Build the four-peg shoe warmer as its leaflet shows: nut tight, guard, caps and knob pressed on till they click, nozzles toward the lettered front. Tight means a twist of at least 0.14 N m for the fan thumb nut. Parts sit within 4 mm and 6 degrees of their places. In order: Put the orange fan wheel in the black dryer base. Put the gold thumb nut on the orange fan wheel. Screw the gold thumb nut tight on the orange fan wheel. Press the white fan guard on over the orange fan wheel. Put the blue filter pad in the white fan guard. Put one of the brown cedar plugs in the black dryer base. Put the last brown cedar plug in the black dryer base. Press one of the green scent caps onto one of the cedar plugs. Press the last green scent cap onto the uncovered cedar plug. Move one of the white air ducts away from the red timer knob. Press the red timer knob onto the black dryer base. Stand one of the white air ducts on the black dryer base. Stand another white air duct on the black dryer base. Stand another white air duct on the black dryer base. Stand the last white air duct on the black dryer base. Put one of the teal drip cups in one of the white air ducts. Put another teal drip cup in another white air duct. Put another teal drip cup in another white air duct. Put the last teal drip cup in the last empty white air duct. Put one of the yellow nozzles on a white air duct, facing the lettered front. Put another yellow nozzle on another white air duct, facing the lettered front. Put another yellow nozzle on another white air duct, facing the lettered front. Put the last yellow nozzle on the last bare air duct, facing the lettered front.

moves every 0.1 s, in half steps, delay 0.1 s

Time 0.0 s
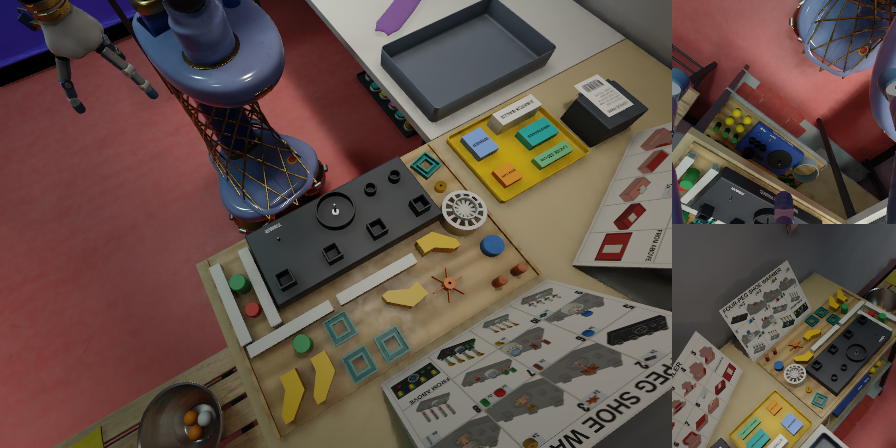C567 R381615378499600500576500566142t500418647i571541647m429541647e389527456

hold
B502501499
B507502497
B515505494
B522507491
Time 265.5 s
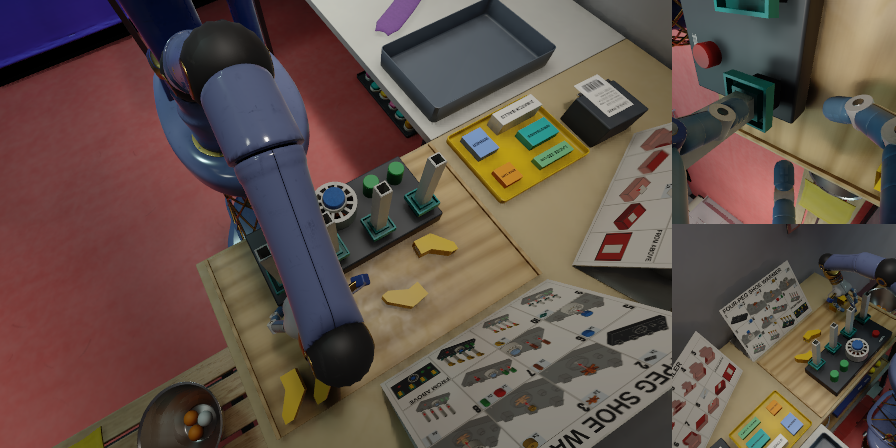C567 R473649276466586538510543410062t500462647i535520646m467519647e465563322

R518496467520416471500i496498500
R514496468520416471500t500504499i496497499m505497498
R510494470520416471500t500501500i498499500m501500500
R508496469518416469500t500499500
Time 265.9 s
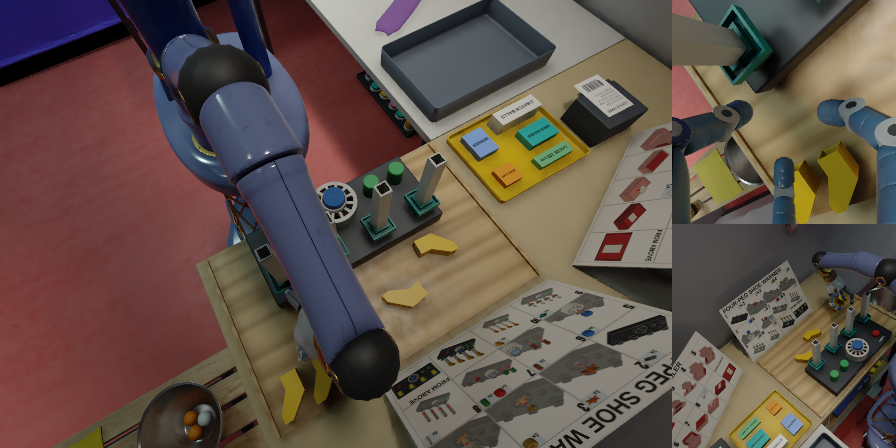C567 R477648268464588530569547445054t500466646i531518646m470517646e464566319

R506498469518416469500
R506498469518416471500t500499500m499500500
R505500467516416471500
R503502465516414471500
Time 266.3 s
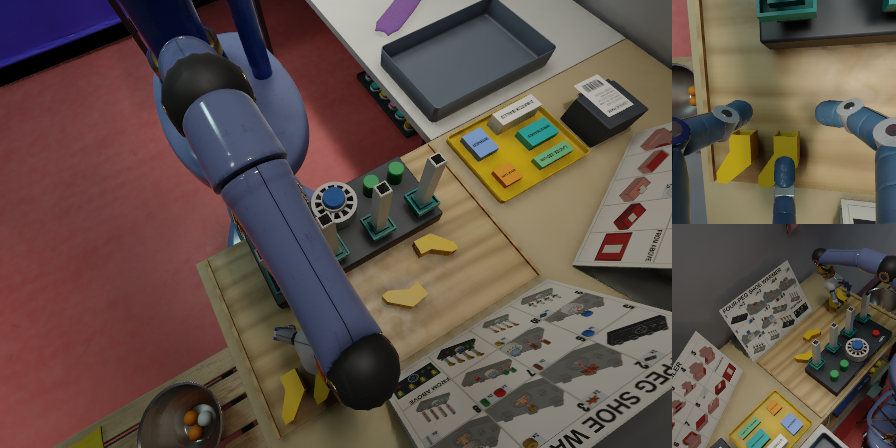C567 R479648260469593521595529514054t500465646i530518646m470518647e458566315

R501504465516414473500
R503508465516414473500
R505512463516414473500
R505520461516414473500
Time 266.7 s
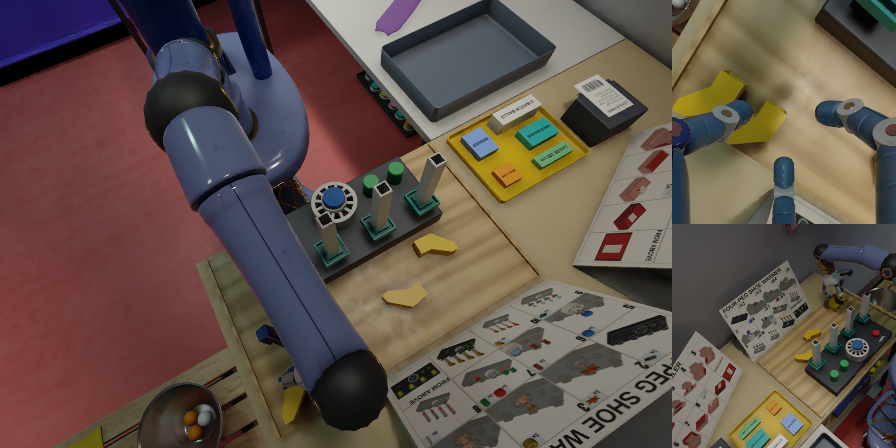C567 R480649254476596516575508566054t500465646i530518646m470517647e454569312

R506528459516414473500
R509538460516418473500
R507550463517424475500
R504550473514440482500
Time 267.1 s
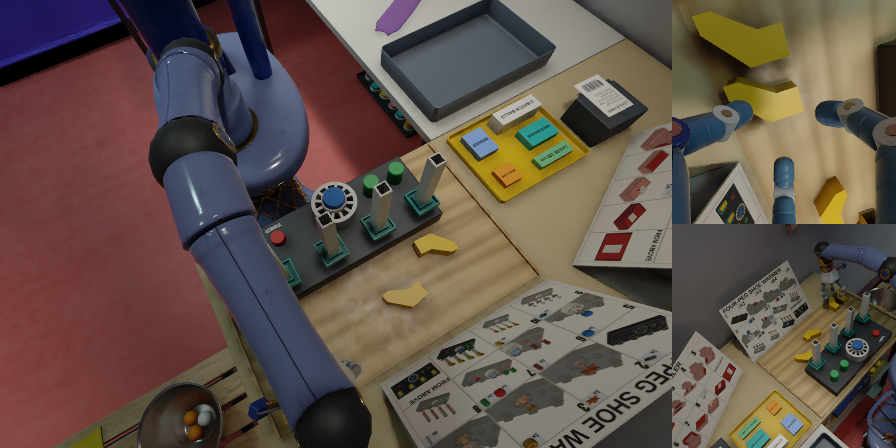C567 R482655245485597517521486597054t500465646i530518646m470517647e452580305

R502540488508462487500
R502524498503478492500
R500510498
hold
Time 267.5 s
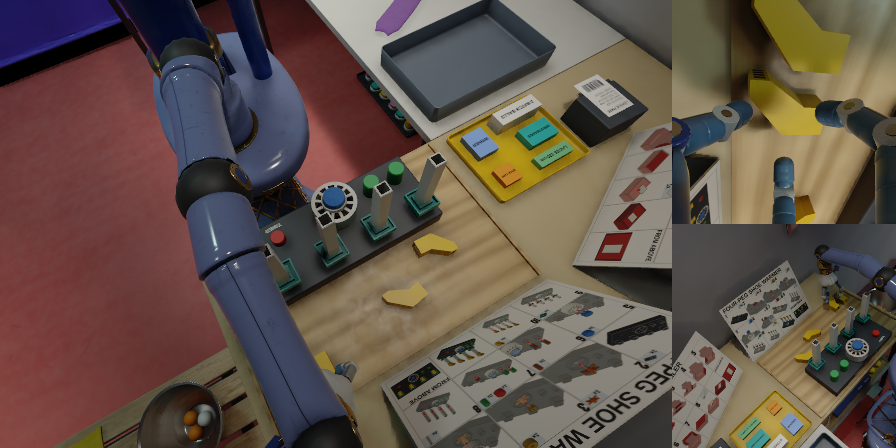C567 R482664242489597520486479597054t500465646i530518646m470517647e453592302

R500500500
hold
hold
R502508502500500502500
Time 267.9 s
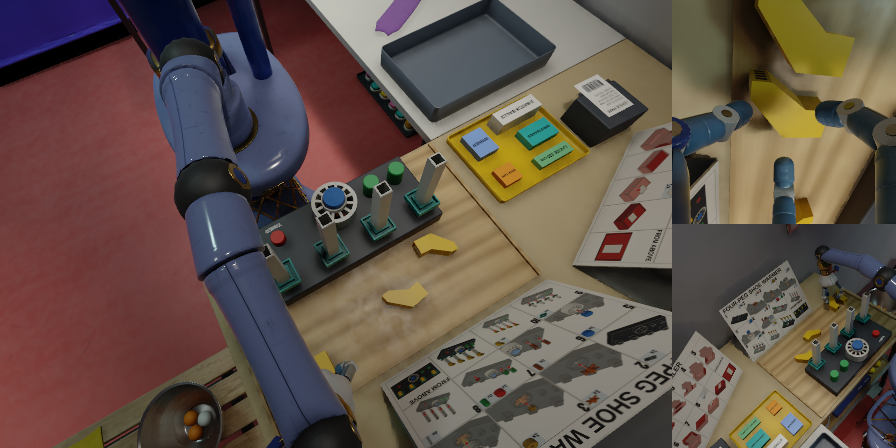C567 R482664242489597520486479597054t500465646i530518646m470517647e452592302

R505518503500498502500
R503530504
R500536502t500502500i498499500m502499500
R500532500t500505500i496497500m504498500
